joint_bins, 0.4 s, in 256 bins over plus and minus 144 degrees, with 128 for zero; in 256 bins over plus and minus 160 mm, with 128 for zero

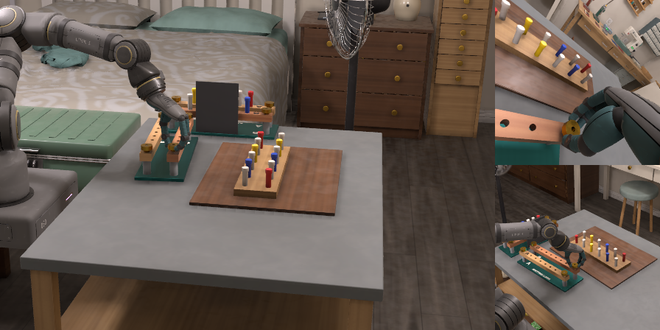R joints 72 -51 74 123 43 45 12, 434 95 82, 0 1 -100, 90 -44 -1, 18, tips 11 22 104, 18 53 105, 3 53 105. Torso joints 365. Base. Camera 834 -1588 662, -13 93 -34, 99 15 2

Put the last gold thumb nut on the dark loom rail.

142 118 132 110 122 155 167 11 129 129 128 128 128 128 128 127 128 127 128 128 128
